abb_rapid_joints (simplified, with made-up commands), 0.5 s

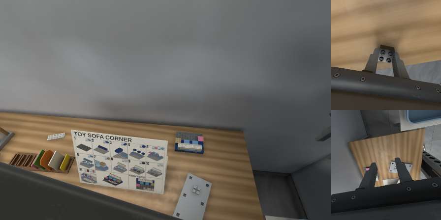R joints 127 53 -124 127 -74 15 57, 419 -359 454, 0 0 -100, -97 -22 0, 42. L joints 15 75 -124 88 18 -12 -101, 12 595 27, 0 0 -100, -27 -96 0, 31. Torso joints 929. Base. Head 15 52. Camera 123 20 857, 60 16 -79, 26 -97 0
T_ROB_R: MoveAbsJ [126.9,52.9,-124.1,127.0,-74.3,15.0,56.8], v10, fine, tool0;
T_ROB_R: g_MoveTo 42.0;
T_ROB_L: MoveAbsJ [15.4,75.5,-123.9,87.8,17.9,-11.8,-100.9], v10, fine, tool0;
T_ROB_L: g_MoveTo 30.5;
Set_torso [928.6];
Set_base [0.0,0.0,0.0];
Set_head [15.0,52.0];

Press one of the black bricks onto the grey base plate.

T_ROB_R: MoveAbsJ [126.9,52.9,-124.0,127.1,-74.4,15.0,56.8], v10, fine, tool0;
T_ROB_L: MoveAbsJ [26.7,93.7,-116.1,105.6,1.6,-14.3,-113.7], v300, fine, tool0;
T_ROB_L: g_MoveTo 0.0;
Set_base [-0.2,0.0,0.0];
